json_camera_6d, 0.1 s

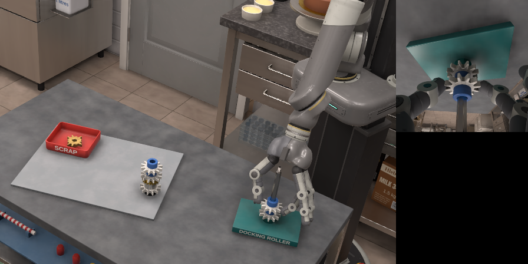R 192 179 1660, -31 94 16, 87 35 -35, 51, tips 0 -38 176, 30 95 176, 0 36 178, -30 101 174. Camera 1154, 10 -81 -57
{"arm": {"position": [0.192, 0.179, 1.660], "rotation": [0.385, -0.027, 0.922, 0.868, 0.349, -0.352], "gripper": 0.051, "thumb": [0.000, -0.038, 0.176], "index": [0.030, 0.095, 0.176], "middle": [0.000, 0.036, 0.178], "ring": [-0.030, 0.101, 0.174]}}

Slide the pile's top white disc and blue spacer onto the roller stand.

{"arm": {"position": [0.192, 0.179, 1.660], "rotation": [0.385, -0.027, 0.922, 0.868, 0.350, -0.352], "gripper": 0.058, "thumb": [0.000, -0.042, 0.176], "index": [0.030, 0.102, 0.172], "middle": [0.000, 0.040, 0.178], "ring": [-0.030, 0.105, 0.172]}}
